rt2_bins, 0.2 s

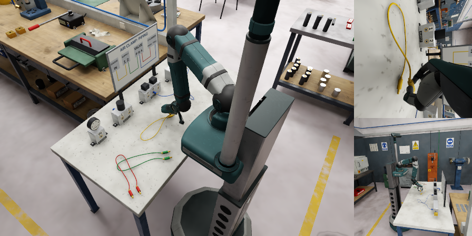R 461 -123 51, 20 -55 -81, 90 43 -7, 3, tips 20 32 108, 19 55 108, 7 45 63. Base. Camera -240 661 1105, 44 -53 -72, -77 -64 0

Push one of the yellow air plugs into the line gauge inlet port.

0 132 172 140 121 138 166 255 128 129 128 128 127 127 128 129 127 128 128 128
